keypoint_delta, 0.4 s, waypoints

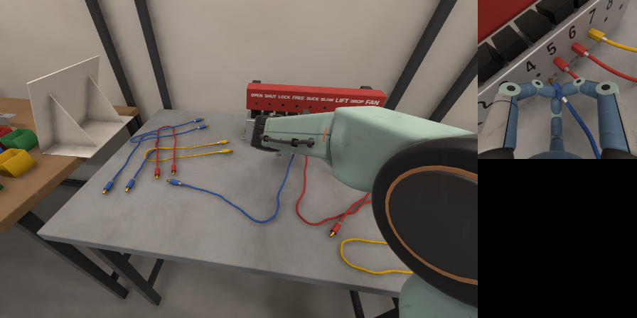R 189 399 543, 48 58 66, 28 60 -74, 12, tips 0 -12 130, 14 6 132, -14 6 132. Base. Camera 1318, 0 66 75, 100 0 0

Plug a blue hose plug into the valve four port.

R493493517503507491496493509t500500501i488498492m513500492 B500500500
